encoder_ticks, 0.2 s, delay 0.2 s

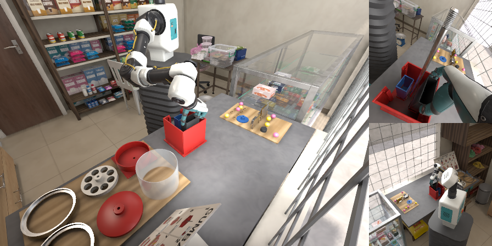R joints 23 60 77 94 -106 -61, 375 -491 159, -23 7 -97, 42 91 -3, 75, tips 14 1 125, 24 91 126, 6 91 125, -10 42 56, -22 41 51. Torso joints 432. Base. Camera 590 -1032 584, -33 72 -61, 92 40 -3
2310,2726,2921,3122,845,1350,75,14,1,125,24,91,126,6,91,125,-10,42,56,-22,41,51,432,0,0,2048

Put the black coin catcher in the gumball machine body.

2360,2680,2877,3062,792,1350,60,16,18,126,23,83,126,7,83,124,-11,43,56,-21,41,52,432,0,0,2048
